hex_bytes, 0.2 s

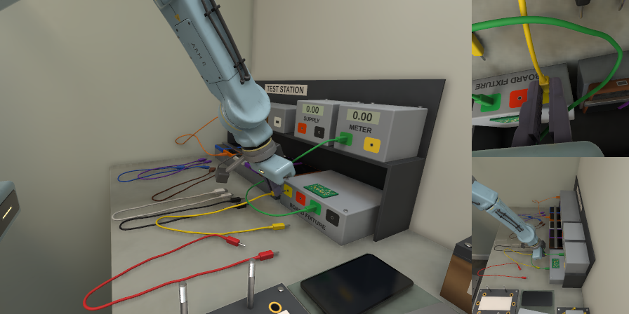R 87 219 504, 37 91 19, -45 0 89, 9. Base. Camera 275, 1 28 96, 100 -2 0

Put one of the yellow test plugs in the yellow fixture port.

7DB7E48187E880680AFFD800800800
